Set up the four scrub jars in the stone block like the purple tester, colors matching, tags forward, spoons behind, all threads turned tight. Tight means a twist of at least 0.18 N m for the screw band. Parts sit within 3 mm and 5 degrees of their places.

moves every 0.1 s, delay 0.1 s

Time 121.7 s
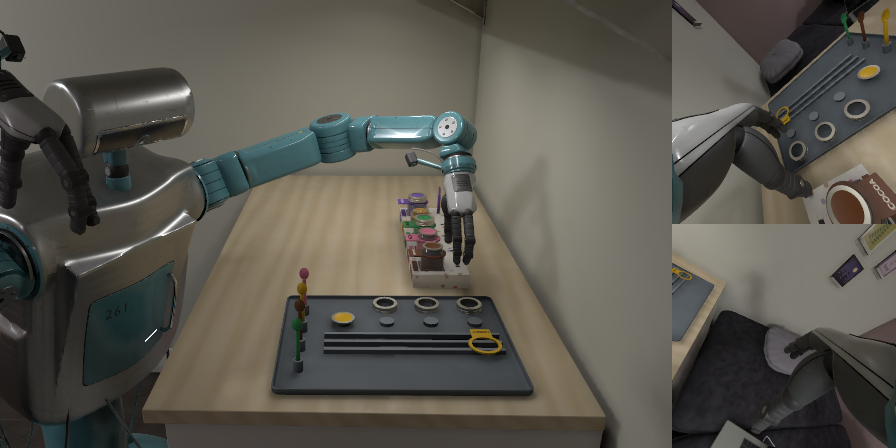C521 R426553398500600500588500453096t515488623i521606624m504606625e365558382 L555617516500600499490501599083t515502625i524404626m506404626e498578581

L506504445500496499500
L506506444499495499500
L506509445499495500500
L505512446499495500500e505502456
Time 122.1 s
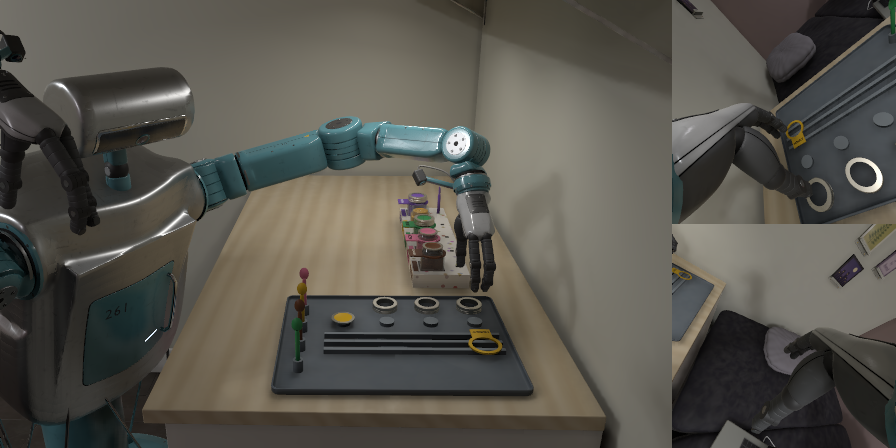C521 R426553398500600500588500453096t515488623i521606624m504606625e365558382 L557619492500600499483501599083t515502625i524404626m506404626e503578563

L504519453500496499500e503505460
L504524463500497499500e502510467
L503525477
L502522489
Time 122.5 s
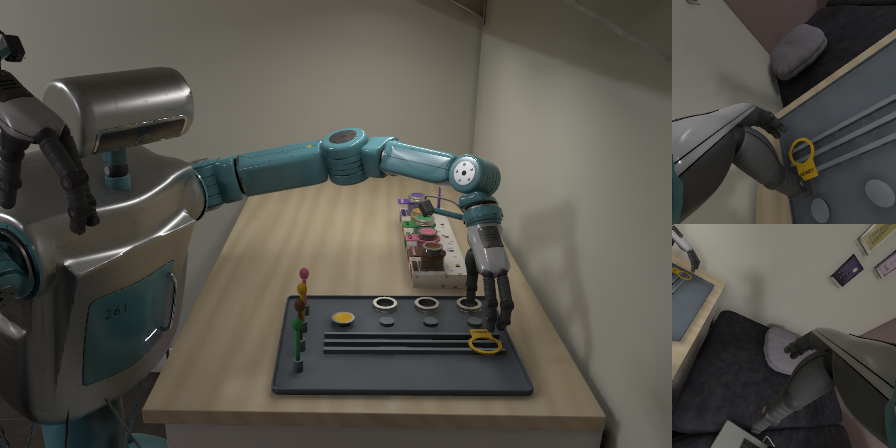C521 R426553398500600500588500453096t515488623i521606624m504606625e365559382 L559628476500600499479501598083t515502625i524404626m506404626e504581548

L501514497
L500508499
L500504500
hold
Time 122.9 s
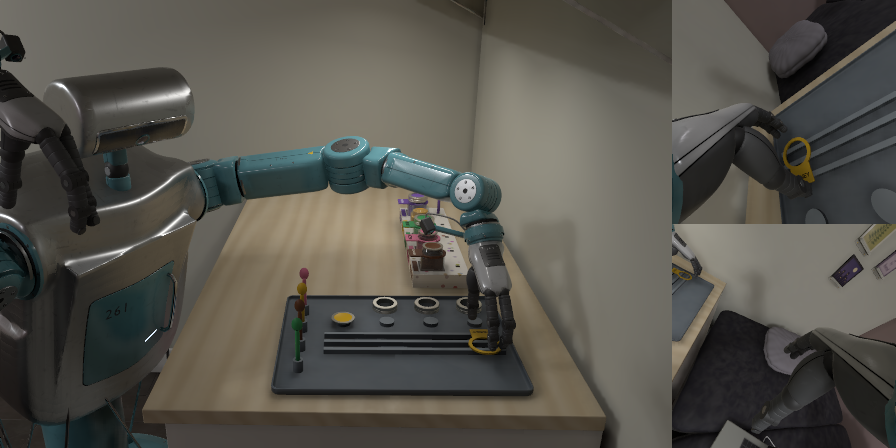C521 R426553398500600500588500453096t515488623i521606624m504606625e365558382 L559633475500600499479501598083t515502625i524404626m506404626e504584548

hold
L499504500
L499509500
L500512500
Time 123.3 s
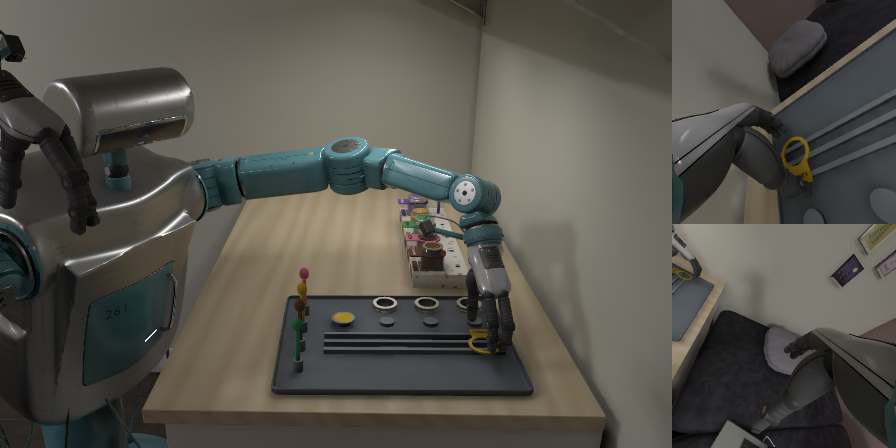C521 R426553398500600500588500453096t515488623i521606624m504606625e365558382 L559634475500600499479501598083t515502625i524404626m506404626e505585548

L500511500t500498500i500502500m500502500
L500508500t500493500i500508500m500508500
L500504500t500495500i500503500m500503500
Lt500496500i500501500m500502500
